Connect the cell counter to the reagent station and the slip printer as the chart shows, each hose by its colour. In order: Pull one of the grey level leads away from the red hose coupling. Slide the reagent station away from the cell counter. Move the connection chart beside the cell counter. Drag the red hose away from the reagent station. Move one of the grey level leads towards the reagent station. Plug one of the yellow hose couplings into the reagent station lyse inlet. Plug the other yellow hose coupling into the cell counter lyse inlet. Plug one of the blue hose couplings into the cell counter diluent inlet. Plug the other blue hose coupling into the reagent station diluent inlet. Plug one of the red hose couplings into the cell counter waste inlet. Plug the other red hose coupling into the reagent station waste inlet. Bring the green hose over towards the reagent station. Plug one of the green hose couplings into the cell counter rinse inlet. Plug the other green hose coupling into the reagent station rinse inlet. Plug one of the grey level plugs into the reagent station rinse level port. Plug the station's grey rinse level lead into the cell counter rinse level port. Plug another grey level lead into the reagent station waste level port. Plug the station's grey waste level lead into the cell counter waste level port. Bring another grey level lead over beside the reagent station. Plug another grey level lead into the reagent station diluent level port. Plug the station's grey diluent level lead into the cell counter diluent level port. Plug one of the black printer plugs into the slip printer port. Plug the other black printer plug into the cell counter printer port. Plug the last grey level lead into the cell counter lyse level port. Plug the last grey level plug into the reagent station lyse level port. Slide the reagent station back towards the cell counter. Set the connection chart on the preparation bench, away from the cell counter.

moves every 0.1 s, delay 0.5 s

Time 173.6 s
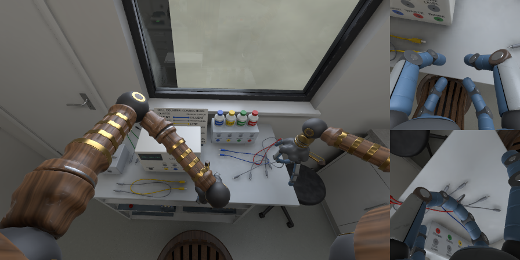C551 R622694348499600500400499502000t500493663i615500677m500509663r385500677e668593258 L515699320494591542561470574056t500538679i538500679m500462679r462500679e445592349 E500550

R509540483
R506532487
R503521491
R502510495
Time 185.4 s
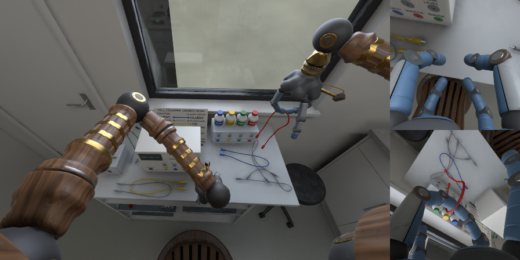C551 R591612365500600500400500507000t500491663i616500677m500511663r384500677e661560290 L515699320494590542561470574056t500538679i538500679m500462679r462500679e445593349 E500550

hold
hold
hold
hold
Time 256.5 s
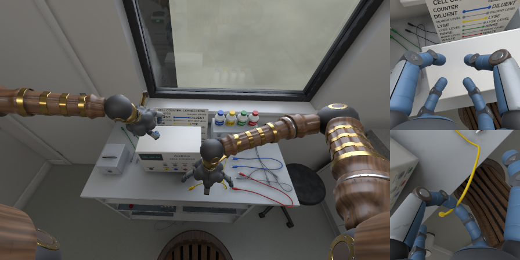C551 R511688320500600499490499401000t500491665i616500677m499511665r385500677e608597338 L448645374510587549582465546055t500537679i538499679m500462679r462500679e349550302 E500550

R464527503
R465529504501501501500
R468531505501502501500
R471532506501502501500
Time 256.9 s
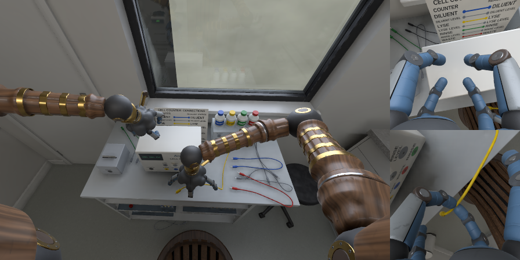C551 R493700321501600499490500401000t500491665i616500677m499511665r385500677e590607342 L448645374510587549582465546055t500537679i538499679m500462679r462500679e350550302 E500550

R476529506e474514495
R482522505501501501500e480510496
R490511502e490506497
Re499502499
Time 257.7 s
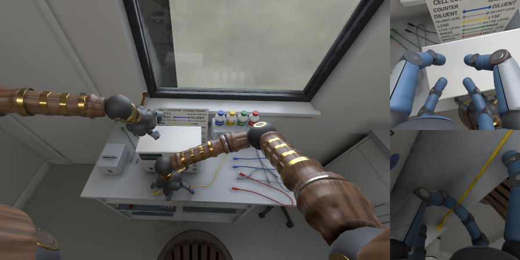C551 R467724325501600500487500401000t500491665i616500677m499511665r385500677e564621339 L448645374510587549582465546055t500537679i538499679m500462679r462500679e350550302 E500550

R502500502500506500500
R503500504500511501500
R504500504500512501500
R504500505500512500500
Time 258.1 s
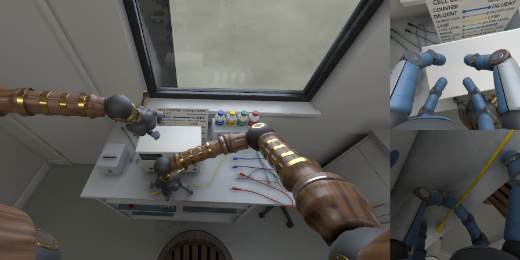C551 R467724325500600500487500401000t500491665i616500677m499511665r385500677e565621339 L448645374510587549582465546055t500537679i538499679m500462679r462500679e350550302 E500550

R503500505500512500500
R503500504500511500500
R502500502500507500500
hold
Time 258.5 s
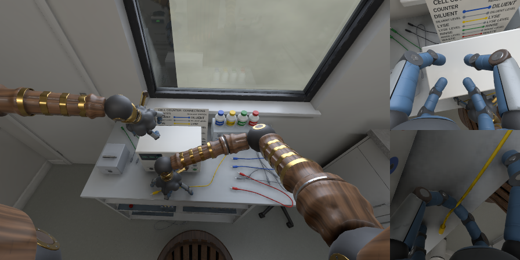C551 R468725326499600500477500403000t500491665i616500677m499511665r385500677e567623338 L448645374510587549582465546055t500537679i538499679m500462679r462500679e350550302 E500550

hold
hold
hold
R502499499
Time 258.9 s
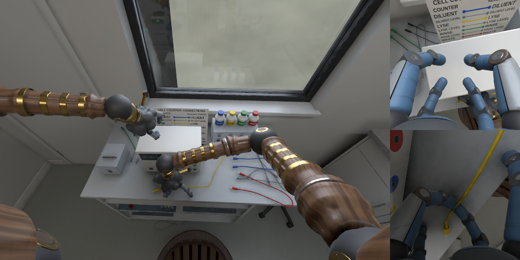C551 R468725328500600500462500408000t500491665i616500677m499511665r385500677e568625336 L448645374510587549582465546055t500537679i538499679m500462679r462500679e350550302 E500550

hold
hold
R501499499
hold
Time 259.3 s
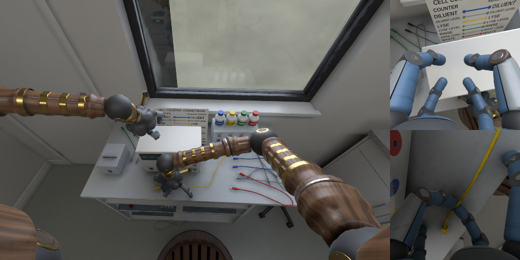C551 R469725328500600500460500408000t500491665i616500677m499511665r385500677e569625336 L448645374510587549582465546055t500537679i538499679m500462679r462500679e350550302 E500550

hold
Rt500509492i503500499m501486489r497500498 L496501497
Rt500500495i513500493m501496493r485500492 L491503494
Rt500491498i525500485m501507497r483500490 L485505491
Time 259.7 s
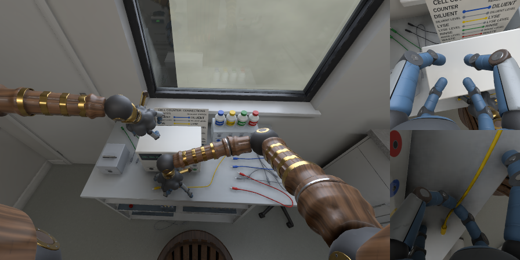C551 R469725328500600500460500408000t500491665i616500677m499511665r385500677e569625336 L448645374510587549582465546055t500537679i538499679m500462679r462500679e350550302 E500550

R501498499t500488499m501511499r477500486 L480507489
R501489499t500487501i515500489m500512501r481500486 L476509487500499499500
R501479499t500493500i510500492m500507501r486500490 L475509487
R501470498501496500500t500498500e501482510 L477508488
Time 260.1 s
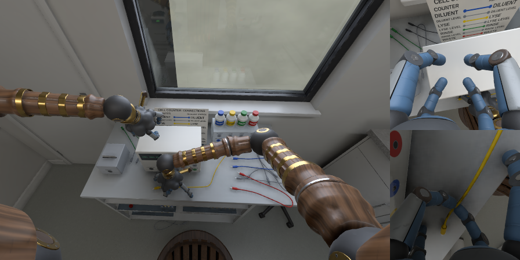C551 R469725328500600500460499408001t500491664i619500675m499511664r381500675e569625336 L446646373510587549582465546055t500537679i538499679m500462679r462500679e348550300 E500550

R501466497500491500500t500501500 L481507489
R500467496500487500500 L486505492
R500472496500485500500 L490503495
R500474494500484499500 L495502496
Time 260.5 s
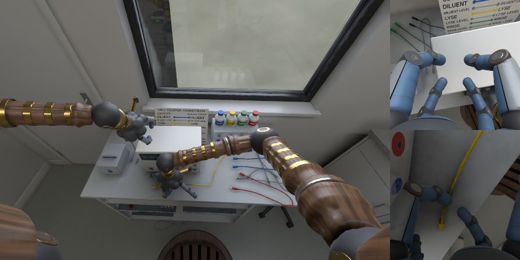C551 R469720329499600500460500408025t500477663i642500661m500522663r357500660e570623337 L436650368510586549581464546055t500537679i538499679m500462679r462500679e342551289 E500550

R500474494500484499500 L500500498
R499473492500484500500
R499475491499485500500
R500491493500490500500
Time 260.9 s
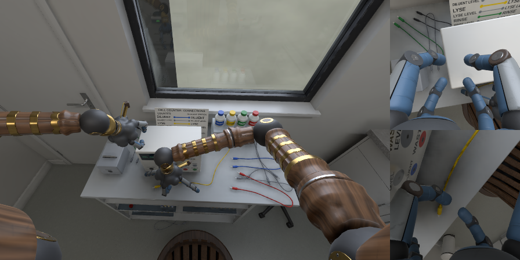C551 R469707327499600501477500403024t500478663i646500657m500522663r354500657e570614342 L428653365510586549581464546055t500537679i538499679m500462679r462500679e339552282 E500550

R501507495500496500500
R501509497
hold
R501500499500500500500
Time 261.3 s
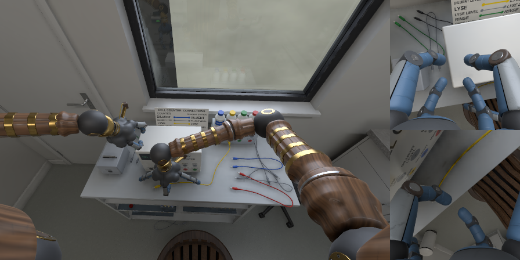C551 R468695325500600501501501400024t500478663i646500657m500522663r354500657e569606345 L428653365510587549581464547055t500537679i538499679m500462679r462500679e338552281 E500550

hold
hold
hold
hold
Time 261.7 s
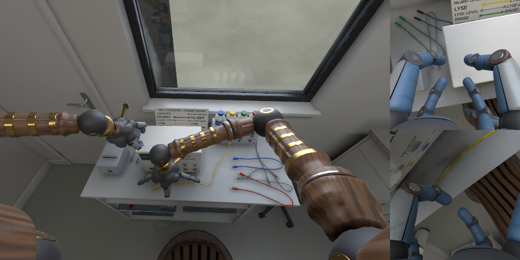C551 R468698323500600500505500400024t500478663i646500657m500522663r354500657e568607345 L428653365510587549581464547055t500537679i538499679m500462679r462500679e338552281 E500550

L502499498
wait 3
B497503500
B490510500
B479520500
R498498496 B469530500
B461537501
B458539501
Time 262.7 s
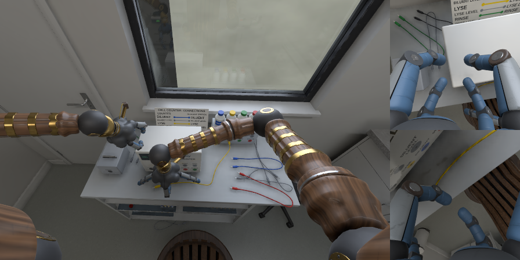C551 R468698323500600500505500400024t500478663i646500657m500522663r354500657e568607345 L428653365510587549581464547055t500537679i538499679m500462679r462500679e338552281 E500550

B459538501
B463534500
B471527500
B481518500
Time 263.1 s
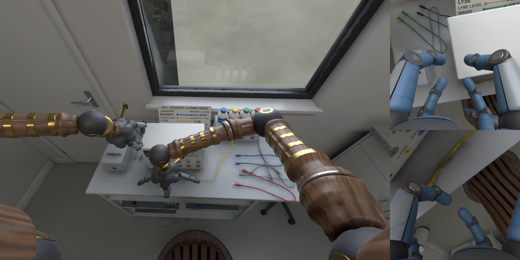C551 R467698322499600500505500400024t500478663i646500657m500522663r354500658e566607343 L427653363510587549581465547055t500537679i538499679m500462679r462500679e336551278 E500550

hold
hold
hold
hold
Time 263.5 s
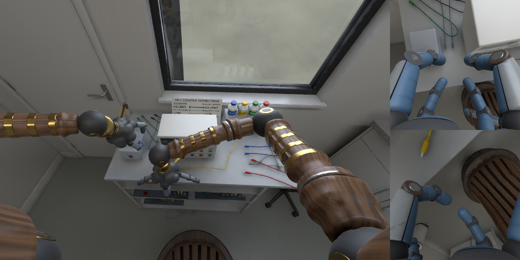C550 R469698324500600501505501400024t500478663i646500657m500522663r354500657e569607345 L429653366511586549581464546055t500537679i538499679m500462679r462500679e339552282 E500550

hold
hold
hold
hold
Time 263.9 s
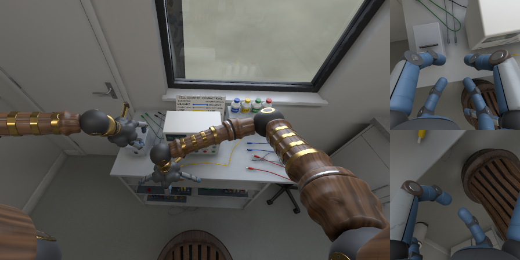C551 R469698324500600500505500400024t500478663i646500657m500522663r354500657e569607346 L429653366510587549581464546055t500537679i538499679m500462679r462500679e339552283 E500550

hold
hold
R501499511 L501501499
R501498523 L500503498
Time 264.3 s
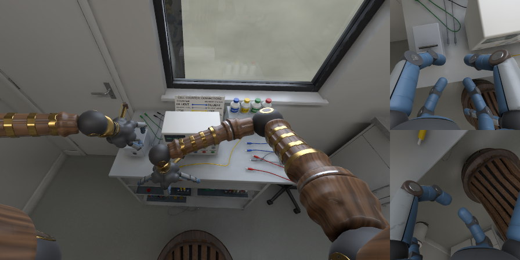C551 R468698323500600501505501400024t500478663i646500657m500522663r354500657e568607345 L428653365510586549581464547055t500537679i538499679m500462679r462500679e338552281 E500550

R501497537 L500505497
R501498547 L501506498
R502500551e501491503 L501506499500501500500
R503504547e498494502 L501506499
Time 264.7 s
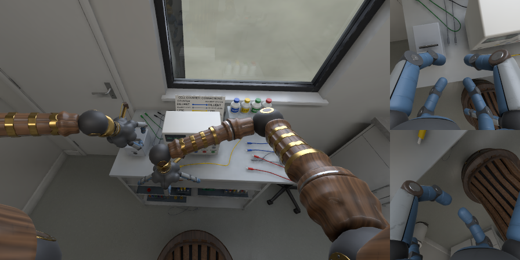C551 R468698324500600500505500400024t500478663i646500657m500522663r354500658e568607345 L428653365510587549581464547055t500537679i538499679m500462679r462500679e338552281 E500550

R502510530e497501500 L501505498
R501515512 L501503498
R501511501
hold
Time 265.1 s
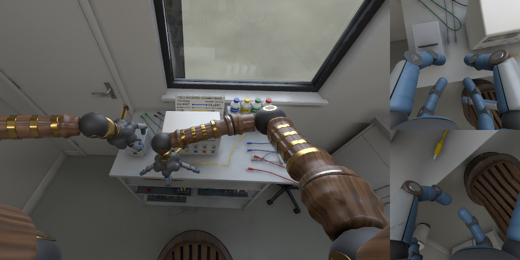C551 R468697342500600500505500400024t500478663i646500657m500522663r354500657e570603347 L428656365510587549581464546055t500537679i538499679m500462679r462500679e338554281 E500550

R501500499
R501499499500500500500
L501500499
R501501500t500499500
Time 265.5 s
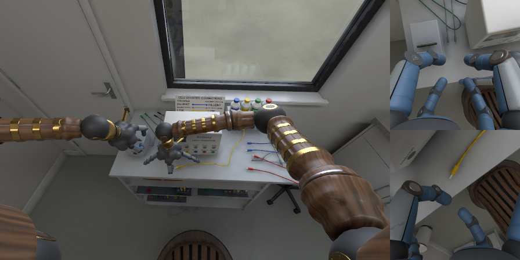C551 R468702353500600500505500400024t500478663i646500657m500522663r354500658e569605346 L428658364511587549581464546055t500537679i538499679m500462679r462500679e338556281 E500550

R502508502500501500500
R503516504500503500500
R505526508500505500500
R506534510500506500500
